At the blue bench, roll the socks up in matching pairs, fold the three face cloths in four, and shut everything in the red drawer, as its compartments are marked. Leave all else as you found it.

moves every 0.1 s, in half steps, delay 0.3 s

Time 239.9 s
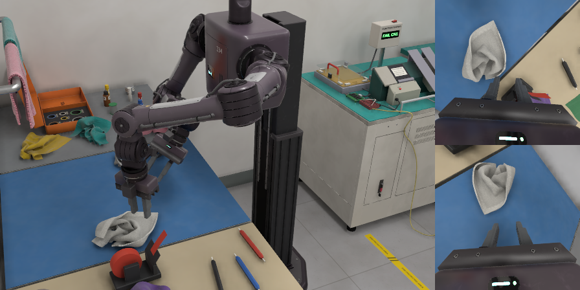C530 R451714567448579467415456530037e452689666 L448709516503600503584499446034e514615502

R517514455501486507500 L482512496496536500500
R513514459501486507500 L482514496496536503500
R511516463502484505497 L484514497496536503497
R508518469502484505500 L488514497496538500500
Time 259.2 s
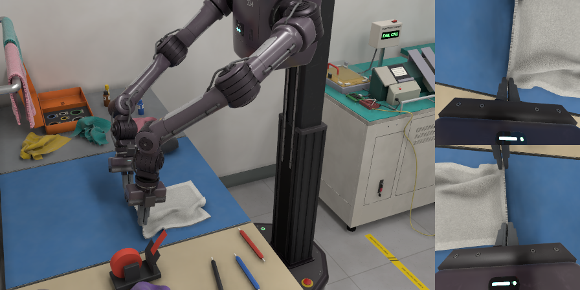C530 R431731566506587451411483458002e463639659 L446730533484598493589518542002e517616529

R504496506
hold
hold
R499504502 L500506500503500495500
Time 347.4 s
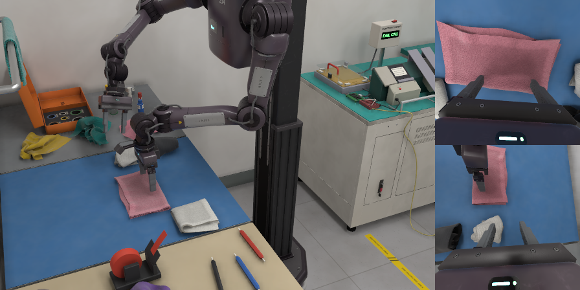C530 R410705628496587451412474459052e436621729 L441731593501600499458501591094e527667591

hold
Le508502488
hold
L503500499500500500500
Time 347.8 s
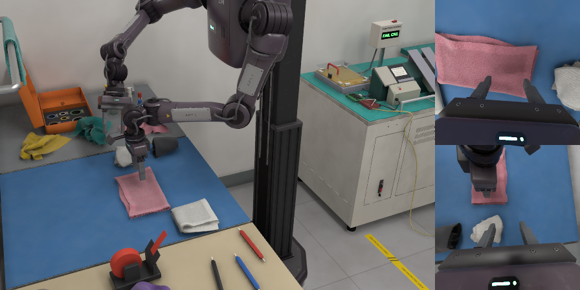C530 R409705628497587451412474459052e436621729 L434730599503600494458507590070e522666590

Le497500492
hold
Le494498490
hold
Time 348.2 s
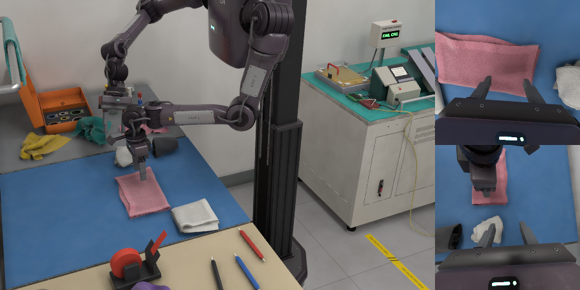C530 R409705628496587451412474459052e436621729 L435730599503600494458507591070e522666588

Le486496493
Le480494491
Le478492490
Le477492492
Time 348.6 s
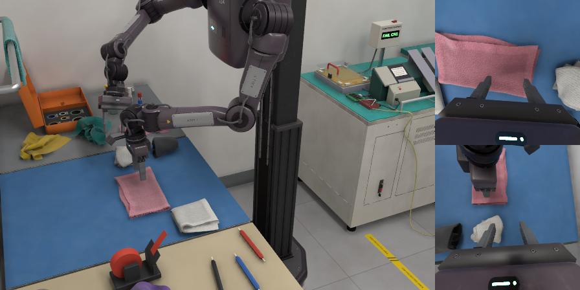C530 R409705628496587451412474459052e436621729 L435730599503600494458507590070e521665586

L503498499500500500474e476492491
L484496519496500498500e455484497
L457496548491500496500e423468513
L456506552491500496500e425464518
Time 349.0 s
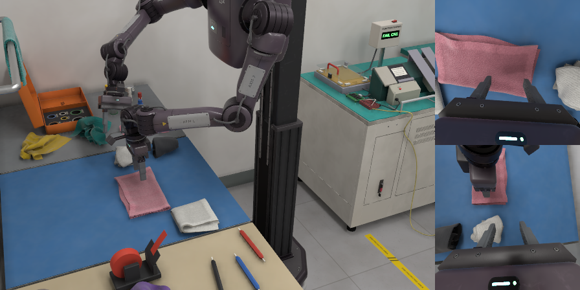C530 R409705628496587451412474459052e436621729 L435730599503600494458507590070e518664584

L475522530495500497500e454474509
L490534511
L498536504501500503492
L502526501499500502500
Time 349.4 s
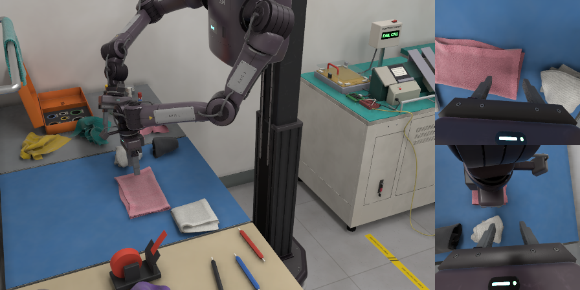C530 R409705628496587451412474459052e436621729 L427731608506599488458513590053e504658587

L502510496498500499494
L504502495496500498500
L505500494496500498491
L507500490495500497500
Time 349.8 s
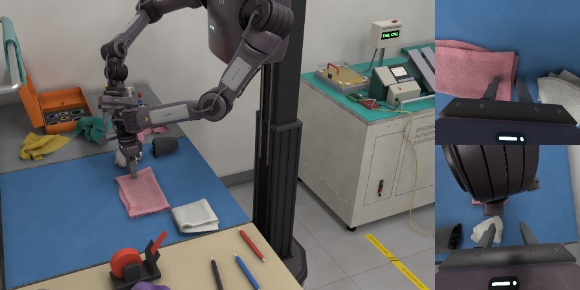C530 R410705628496587452412474459052e436621729 L426738609506599487458514590032e502656587

L506500492496500498497
L507500490496500498500
L507500490498500499490
L507500490500500500490
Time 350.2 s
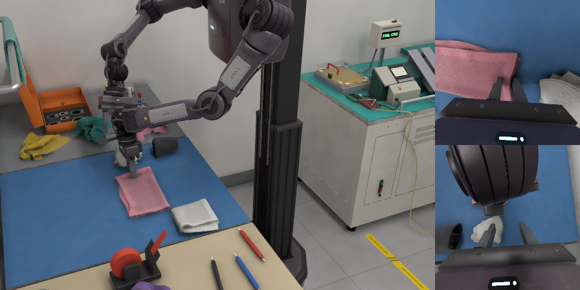C530 R409705628496587451412474459052e436621729 L427738607508598484458518589020e501656587

L506498492
L506500492504500502497
L506500492507500503495
L509498491509500504500
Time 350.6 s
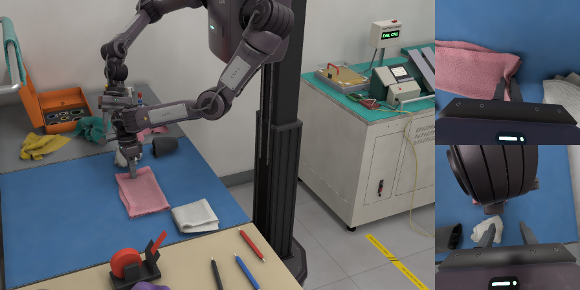C530 R409705628496587451412474459052e436621729 L427738606508598483459519589010e502656586

L509500491509500504500
L505500494507500503500
hold
L504494497505500503500
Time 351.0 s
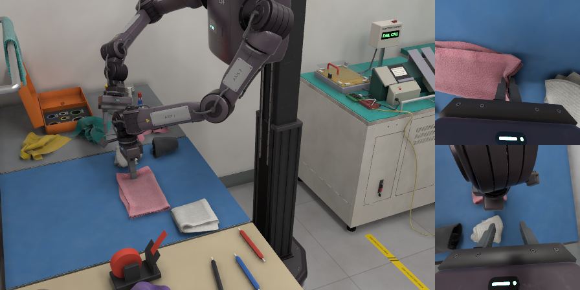C530 R409705628497587451412474459052e436621729 L428738605506599487458514590006e504658585

L505484494509500504500e511506492
L508478493513500506500e514508493
L507476494513500506500
L504480495509500504500
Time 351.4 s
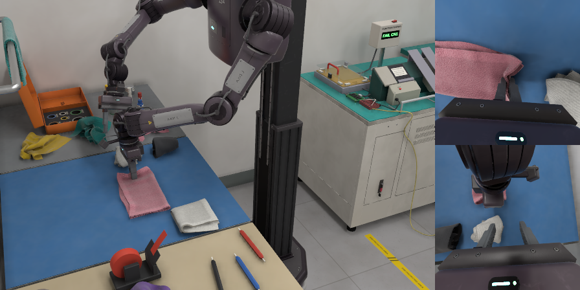C530 R409705628497587451412474459052e436621729 L428737604504600492458509590006e507659584

hold
hold
hold
hold
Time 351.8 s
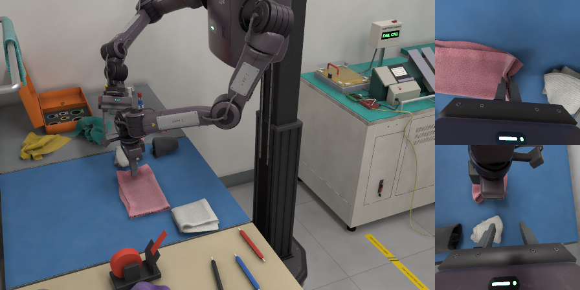C530 R410705628496587451412474459052e436621729 L429733603500600500458500591006e511661583

hold
hold
L504498500
hold
hold
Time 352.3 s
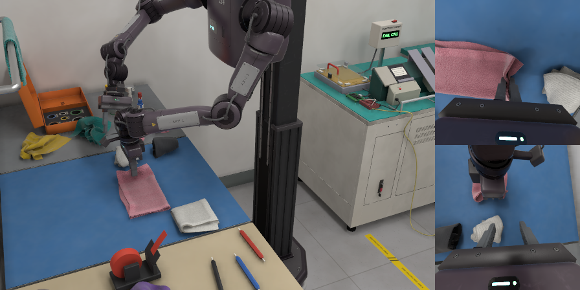C530 R409705628496587451412474459052e436621729 L429733603501600500458500591006e511661583

hold
Le490494493
Le479488483
Le472484476
Le470480475
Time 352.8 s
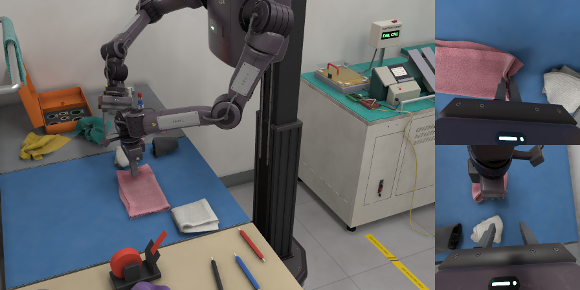C530 R409705628496587451412474459052e436621729 L429733603501600500458500591006e511661583

L502498501502500501500e468478474
Le467474471
L503498499e466472473
Le465470475
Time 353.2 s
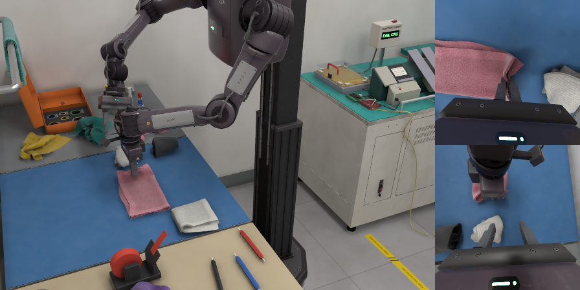C530 R409705628496587451412474459052e436621729 L429733603500600500458500591006e505657578

Le466470473
Le467468476
Le468466478
Le467466480
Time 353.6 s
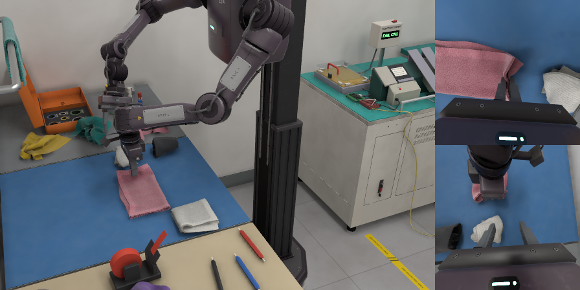C530 R409705628496587451412474459052e436621729 L429733603500600500458500591006e498652571

Le468466483
Le469464485
Le470462488
Le471462491
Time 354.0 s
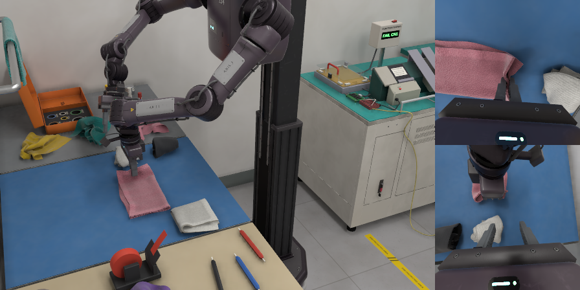C530 R409705628497587451412474459052e436621729 L429733603500600500458500591006e492645566

L504492497e476464489
L508470484505500503500e496472463
L515450469509500504500e518480438
L518446462511500505500
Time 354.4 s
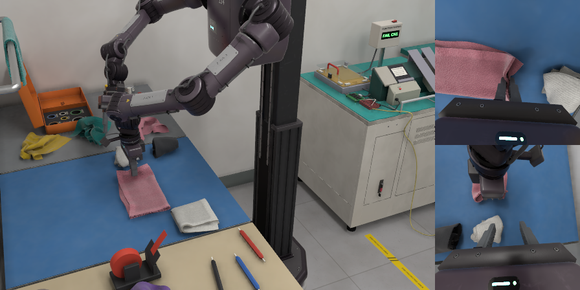C530 R409705628496587451412474459052e436621729 L429732603500600500458500591006e487637563

L519452465509500504500
L518462466507500503500
L516470466507500503500
L515478463509500504500
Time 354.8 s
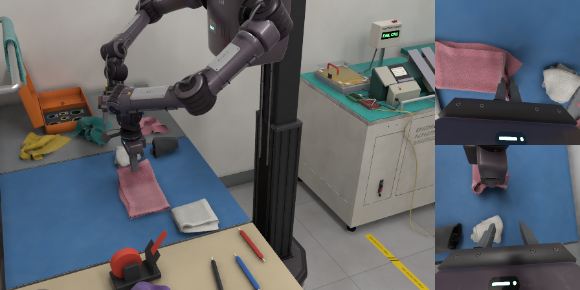C530 R409705628496587451412474459052e436621729 L431723596497600506458493590006e492633549

L519486460509500504500
L522490457511500505500
L522494457511500505500
L520502457511500505500
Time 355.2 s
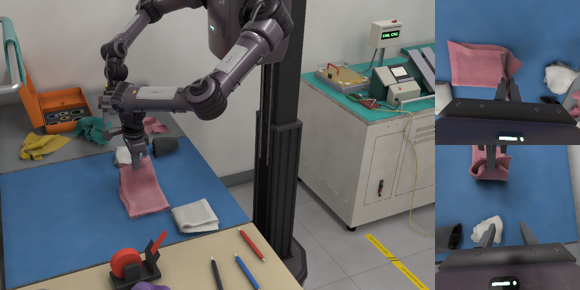C530 R409705628497587451412474459052e436621729 L435717589494599512458487590006e500632540

L520512458509500504500
L519520460509500504500
L516522461509500504490
L517528464509500504500
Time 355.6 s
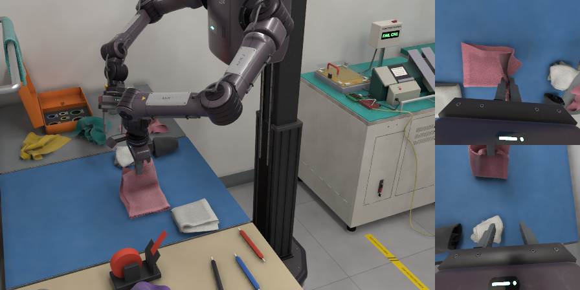C530 R410705628496587451412474459052e436621729 L438716580491598518459480589006e508631533

L516532466507500503500
L516536470505500503500
L514538471505500504500
L514538471
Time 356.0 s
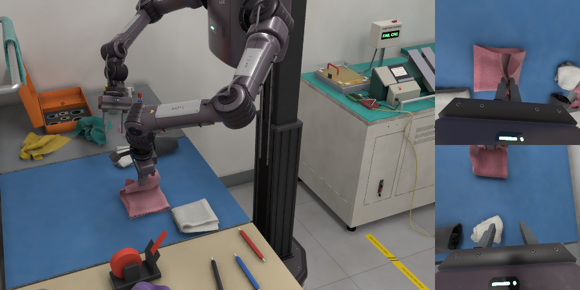C530 R409705628496587451412474459052e436621729 L442723571488596525459472587006e517632529

L511534472502500501500
L508520484
L504506497
hold
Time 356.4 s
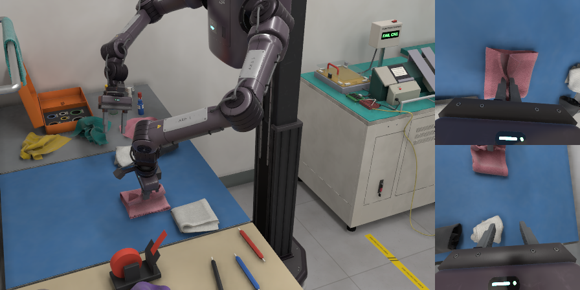C530 R409705628496587452412474459052e436621729 L445730565487595528460469586005e520633529

hold
hold
hold
hold
L499498502
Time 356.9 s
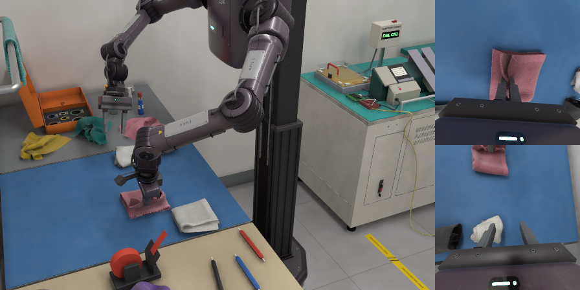C530 R409705628496587452412474459052e436621729 L445733563487595528460469586005e520634530

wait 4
L507496494500500500523
L510494489500500500540
L509494486502500501540
L509494486502500501540
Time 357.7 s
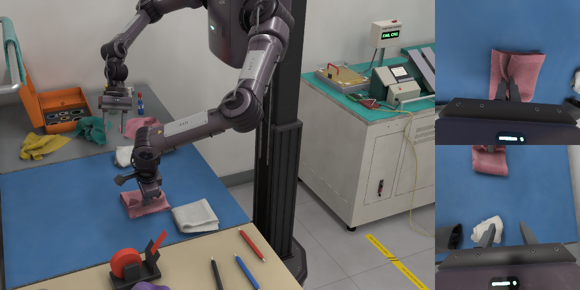C530 R409705628496587451412474459052e436621729 L445733563487595528460469586005e520634529

L510496489500500500540
L506496492500500500540
L506496492502500501540
L507494490502500501534
